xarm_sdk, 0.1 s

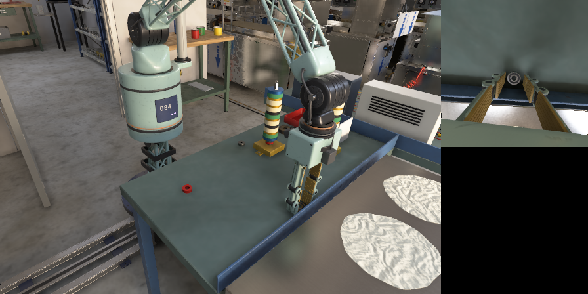R 936 -54 31, -1 0 -100, 7 100 0, 55. Camera 1252 -669 609, -63 58 -52, 67 74 2
arm.set_servo_cartesian([936.3, -54.2, 31.4, -179.9, -0.3, 175.9])
arm.set_gripper_position(264)

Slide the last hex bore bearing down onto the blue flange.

arm.set_servo_cartesian([936.3, -54.2, 26.4, -179.9, -0.1, 175.9])
